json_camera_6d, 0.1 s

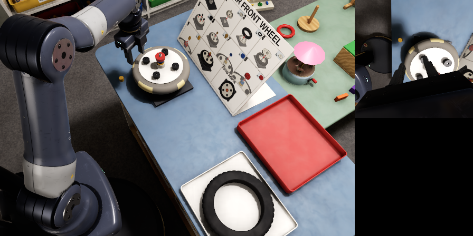R -140 -212 911, -1 47 88, 56 -73 40, 49. Base. Camera 843, 0 -47 -88
{"arm": {"position": [-0.140, -0.212, 0.911], "rotation": [-0.827, -0.500, 0.257, 0.562, -0.726, 0.397], "gripper": 0.049}, "base": [0.000, 0.000, 0.000]}

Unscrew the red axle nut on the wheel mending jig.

{"arm": {"position": [-0.105, -0.223, 0.893], "rotation": [-0.542, -0.739, 0.400, 0.840, -0.470, 0.269], "gripper": 0.049}, "base": [0.000, 0.000, 0.000]}
